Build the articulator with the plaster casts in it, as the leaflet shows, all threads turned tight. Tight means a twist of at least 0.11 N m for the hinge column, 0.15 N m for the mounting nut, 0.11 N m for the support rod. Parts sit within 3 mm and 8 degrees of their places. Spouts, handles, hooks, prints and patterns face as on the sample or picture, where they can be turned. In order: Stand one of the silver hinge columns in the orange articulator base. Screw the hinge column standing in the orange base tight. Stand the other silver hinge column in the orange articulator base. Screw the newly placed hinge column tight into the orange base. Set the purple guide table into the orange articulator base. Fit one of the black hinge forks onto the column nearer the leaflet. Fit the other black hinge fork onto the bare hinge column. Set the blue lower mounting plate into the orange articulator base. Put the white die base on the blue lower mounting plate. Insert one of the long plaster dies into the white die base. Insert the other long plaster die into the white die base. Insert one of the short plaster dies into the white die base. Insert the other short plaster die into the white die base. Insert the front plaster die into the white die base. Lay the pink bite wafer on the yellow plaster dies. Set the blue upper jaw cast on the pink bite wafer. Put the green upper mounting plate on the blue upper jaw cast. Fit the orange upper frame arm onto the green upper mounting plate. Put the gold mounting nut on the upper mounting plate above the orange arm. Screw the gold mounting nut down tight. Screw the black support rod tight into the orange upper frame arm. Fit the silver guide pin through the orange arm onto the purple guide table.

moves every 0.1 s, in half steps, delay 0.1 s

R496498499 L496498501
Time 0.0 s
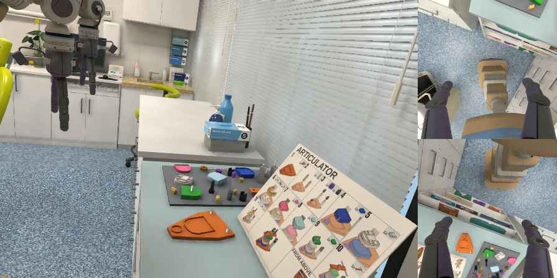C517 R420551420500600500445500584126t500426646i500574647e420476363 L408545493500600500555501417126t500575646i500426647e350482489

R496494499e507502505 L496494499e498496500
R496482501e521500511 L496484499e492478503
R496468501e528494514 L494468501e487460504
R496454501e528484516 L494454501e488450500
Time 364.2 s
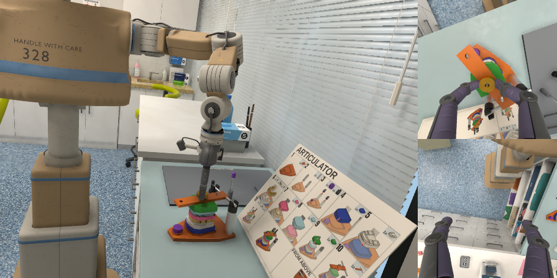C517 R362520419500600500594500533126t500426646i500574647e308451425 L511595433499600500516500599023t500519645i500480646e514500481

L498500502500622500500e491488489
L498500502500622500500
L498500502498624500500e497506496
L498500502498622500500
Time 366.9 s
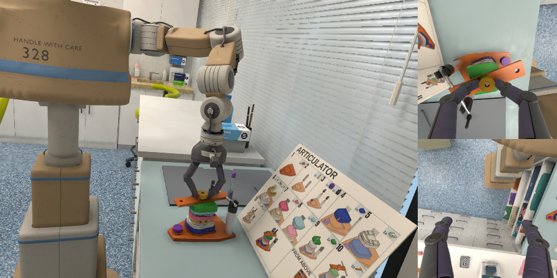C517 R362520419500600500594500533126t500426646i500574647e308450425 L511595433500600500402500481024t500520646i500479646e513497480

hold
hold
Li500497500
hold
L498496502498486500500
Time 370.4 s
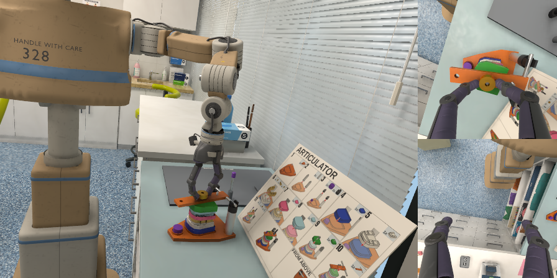C517 R362520419500600500594500533126t500426646i500574647e308450425 L511595433500600500575500566026t500521646i500479647e514504482

Lt500488495i500520492
Lt500483492i500528487
L496498501500514500500i500527488
L496498503500540500500t500483493i500527488
L497498504500572500500e495484491
L498500502500598500500
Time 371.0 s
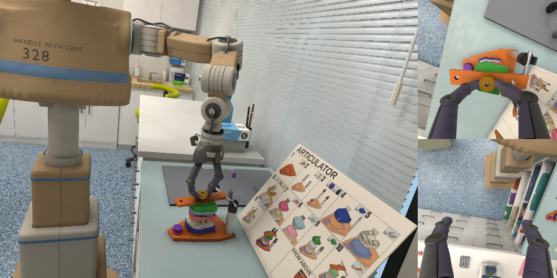C517 R362520419500600500594500533126t500426646i500574647e308450425 L511595433500600500582500557023t500520645i500480646e514504482

L498500502500610500500
L498498502500616500500
L497500504498618500500
L497500504498616500500
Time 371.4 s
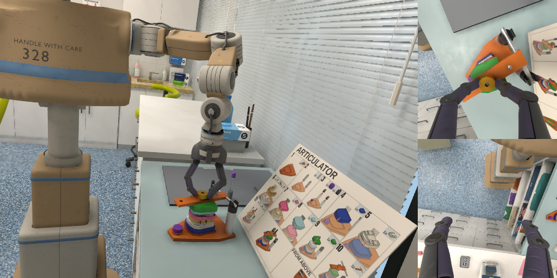C517 R362520419500600500594500533126t500426646i500574647e308451425 L511595433500600501599500486023t500520645i500480646e514500481

L500498502500616500500
L500498502500618498500
L498500502500616498500e497498494
L498500502500618500500
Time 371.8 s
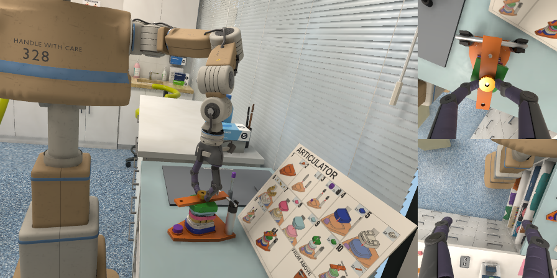C517 R362520419500600500594500533126t500426646i500574647e308451425 L511595433500600500558500418023t500520645i500480646e513498480

L500500502500616500500e500502498
L500498502498616500500
L500498502498618500500e500508500
L498498502500618500500
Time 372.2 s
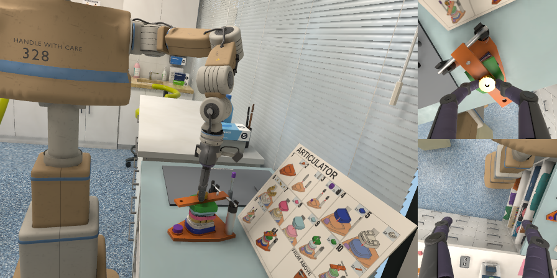C517 R362520419500600500594500533126t500426646i500574647e308451425 L511595433500600500479500402023t500520645i500480646e513497480

L500500502500608500500e500506498
L498498502498590500500
L500498502498562500500
L498498502500532500500
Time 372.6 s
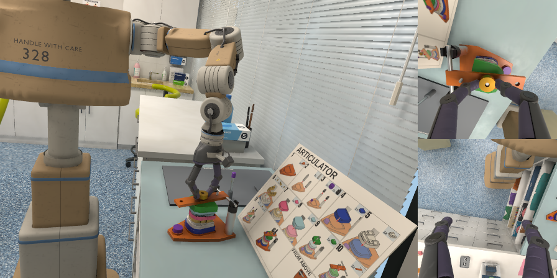C517 R362520419500600500594500533126t500426646i500574647e308451425 L511595433500600500419500442023t500520645i500480646e513497480

hold
hold
Lt500487495i500520493
Lt500496498i500507498
L498496502t500501500i500499500
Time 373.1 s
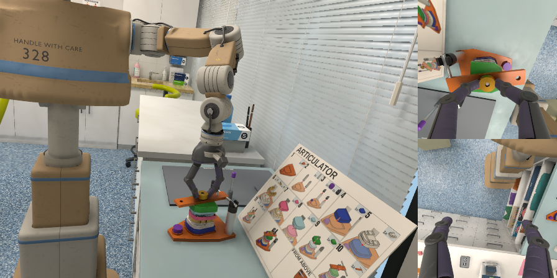C517 R362520419500600500594500533126t500426646i500574647e308451425 L511595433500600500411500454024t500521645i500480646e513497480

Lt500503500i500497500
L498486502498498500500t500505500i500495500
L498478502498492500500t500518500i500483500
L498472502500476500500t500527500i500472500
L497476504502460500500t500522500i500477500
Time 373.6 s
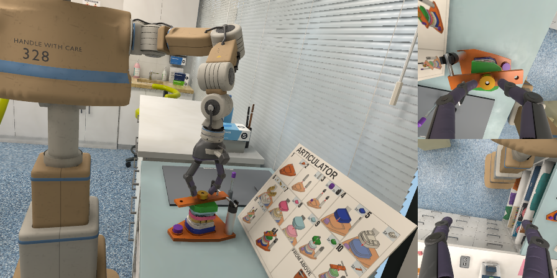C517 R362520419500600500594500533126t500426646i500574647e308451425 L511593433500600499413500450045t500532646i500470646e513496481

L498480502500444500500
L498486502500436500500t500504500i500495500
L500490502500430500500
L500494502500426500500
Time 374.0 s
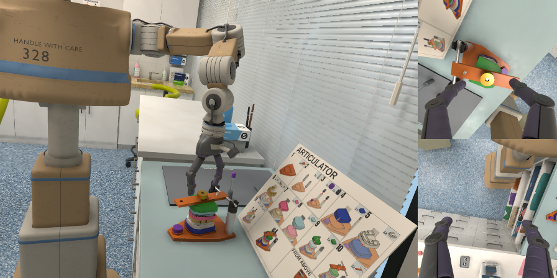C517 R362520419500600500594500533126t500426646i500574647e308451425 L511590433500600500434500425080t500549646i500452646e514495482

L499500504500426500500
L497502504500426500500
L498502502500428500500
L498504502500430500500
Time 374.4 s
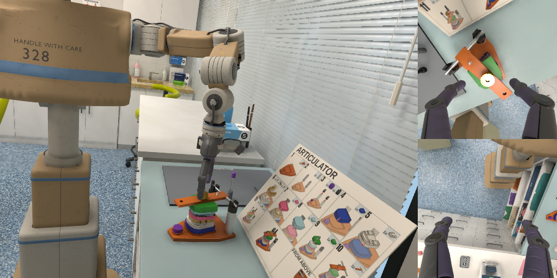C517 R362520419500600500594500533126t500426646i500574647e308451425 L511590433500600500487500401082t500550646i500451647e515498483

L500508502500436500500
L499512504500448500500
L497512504500464500500
L497510504500478500500
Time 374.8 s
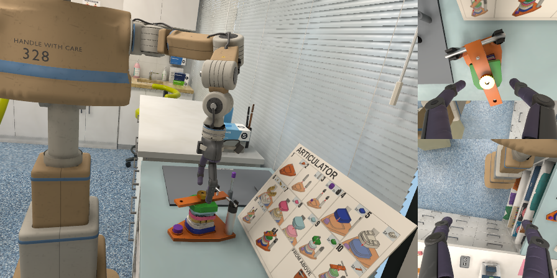C517 R362520419500600500594500533126t500426646i500574647e308451425 L512592433500600500528500404082t500550646i500451647e515501483

L498504502500490500500
hold
hold
hold
L496504501
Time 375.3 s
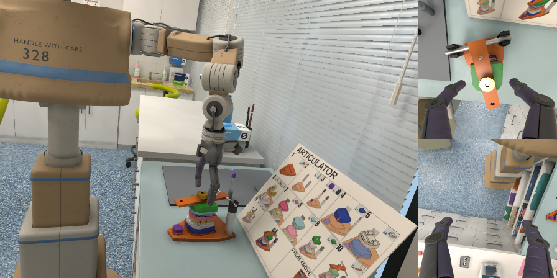C517 R362520419500600500594500533126t500426646i500574647e308451425 L512594433500600500535500406082t500550646i500451647e515502483

L496512501
L498518502
L498520502
L497520504
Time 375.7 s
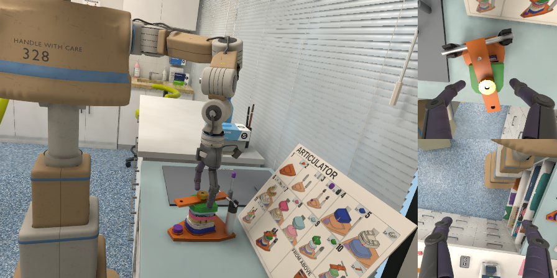C517 R362520419500600500594500533126t500426646i500574647e308451425 L512597433500600500535500406082t500550646i500451647e514504482

L498518502498500500500
L498512502
L497508504
hold
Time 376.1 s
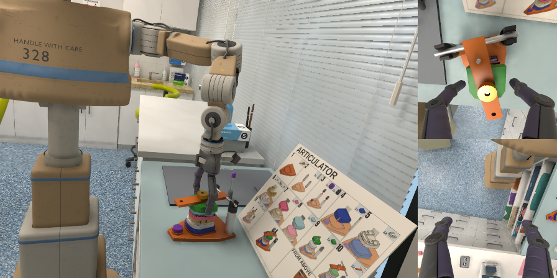C517 R362520419500600500594500533126t500426646i500574647e308451425 L512601433500600499535499406082t500550646i500451647e514506482

hold
hold
Lt500493500i500511500
hold
Li500505500
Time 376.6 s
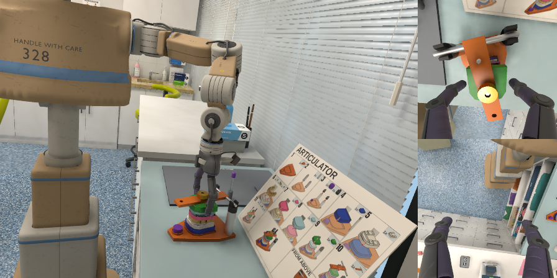C517 R362520419500600500594500533126t500426646i500574647e308451425 L511601433500600499535499406075t500547646i500455647e514507482

Li500504500
Lt500496500i500500499
Lt500500501i500501500
Lt500491499i500514498
Lt500480497i500532493
Lt500468491i500546484
Lt500473494i500539488
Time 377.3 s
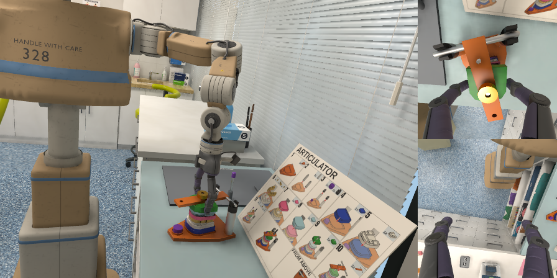C517 R362520419500600500594500533126t500426646i500574647e308451425 L511601433500600499535499406064t500541646i500460646e514507482

L498496500500498500500t500476495i500534491
L498496502500494500500t500482497i500528494
L498496502500488500500t500485498i500523496
L498498502500482500500t500488499i500519497
L498498502500478500500t500489499i500517497
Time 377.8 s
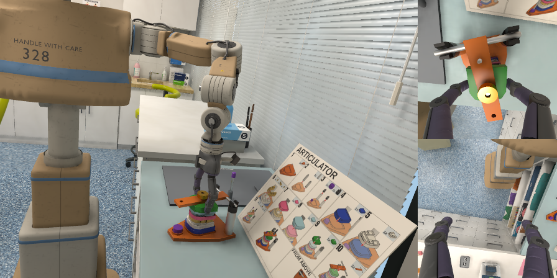C517 R362520419500600500594500533126t500426646i500574647e308451425 L512601433500600499539500408062t500540646i500461646e514507482

L498498502500478500500t500489499
L497498504500480500500
L497498504500484500500
hold
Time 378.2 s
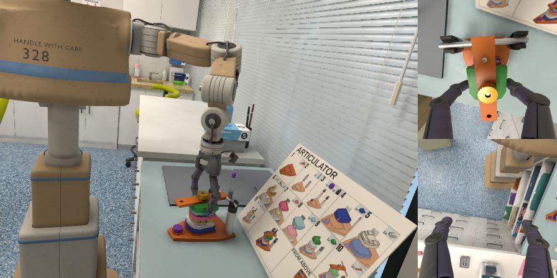C517 R362520419500600500594500533126t500426646i500574647e308451425 L511601433500600499552500415063t500540646i500461647e514508482

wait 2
Lt500494499i500509499
L498496502500498500500t500499500i500500501
Lt500502500i500498500
L498494502t500504500i500496500
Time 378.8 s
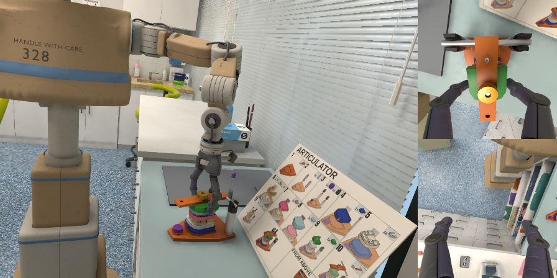C517 R362520419500600500594500533126t500426646i500574647e308451425 L511601433500600499555500417064t500541646i500460647e514508482

L498488502t500506500i500494499
L498478502
L496468501i500497500
L496460501e499470496
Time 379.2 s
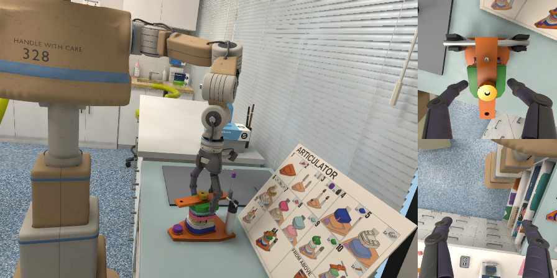C517 R362520419500600500594500533126t500426646i500574647e308451425 L512600433500600499556500417073t500545646i500456647e515507482

L498462502t500499500e499470496
L498470502t500499500e497476496
L497484504
hold
